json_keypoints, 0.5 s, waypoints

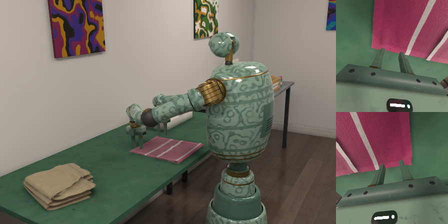R 547 -104 45, -6 1 -100, 100 0 -6, 39. L 550 156 44, -8 2 -100, -100 0 8, 39. Base. Camera -576 1626 764, 51 -82 -27, -85 -52 -3
{"right": {"points": [554.4, -105.0, 164.5, 517.9, -104.2, 46.4, 576.6, -104.1, 42.9]}, "left": {"points": [559.1, 153.5, 163.2, 520.3, 155.5, 45.9, 579.3, 155.5, 41.3]}, "base": [0.0, 0.0, 0.000]}

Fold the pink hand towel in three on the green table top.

{"right": {"points": [568.9, -104.9, 156.6, 540.2, -104.3, 36.4, 599.1, -104.1, 36.8]}, "left": {"points": [572.6, 153.3, 155.8, 542.3, 155.8, 36.0, 601.5, 155.7, 35.7]}, "base": [-0.1, 0.0, 0.000]}
